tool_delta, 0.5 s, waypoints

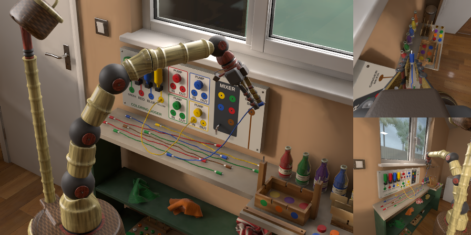R 312 962 1779, 56 82 -13, -30 5 -95, 13. Base. Camera 1346, 0 50 87, 100 0 0

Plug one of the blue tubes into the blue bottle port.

R591488353508554489498
